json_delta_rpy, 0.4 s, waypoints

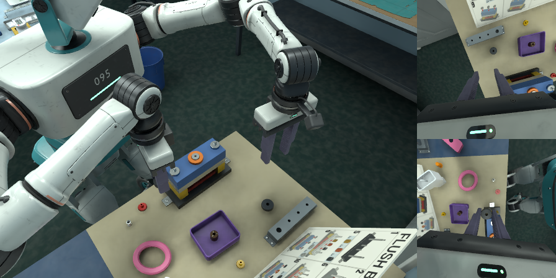R 371 -90 154, 0 0 -100, -88 47 0, 30. L 557 123 155, 0 1 -100, -46 -89 0, 46. Base. Camera 677 -333 745, -37 53 -77, 84 55 -2

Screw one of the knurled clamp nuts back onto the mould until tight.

{"right": {"position": {"x": -8.5, "y": 56.9, "z": -5.4}, "rotation": {"roll": -0.1, "pitch": -0.1, "yaw": 6.0}, "grip": 0.17}, "left": {"position": {"x": -0.1, "y": 0.2, "z": 0.4}, "rotation": {"roll": -0.1, "pitch": 0.0, "yaw": 0.0}}, "base": {"forward": -0.2, "left": 0.0, "turn_left": 0.0}}
